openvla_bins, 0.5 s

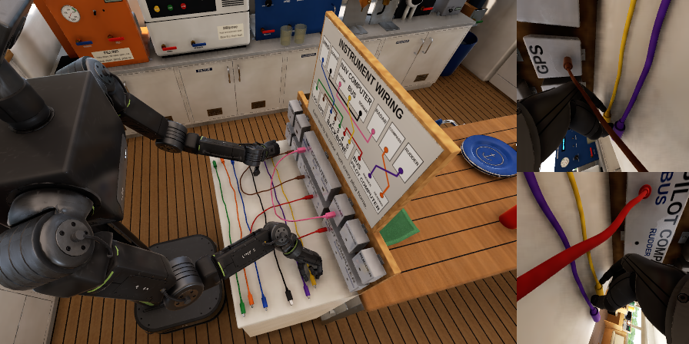R 171 336 802, 14 97 19, 98 -16 11, 13, tips 12 22 105, 12 58 105, 6 37 62, -8 34 56, -18 33 50. L 48 -94 1107, -16 -14 98, -97 20 -13, 13, tips 12 -22 104, 13 -58 105, 6 -37 62, -9 -34 55, -18 -32 50. Base. Camera 1661, -1 -58 -82

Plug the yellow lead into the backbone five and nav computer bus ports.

128 128 128 128 128 128 16 127 134 128 128 124 128 128 128 128 128 128 128 128 128 128 128 128 128 128 128 128 0 129 108 121 131 146 121 128 128 126 128 128 125 129 127 126 128 128 128
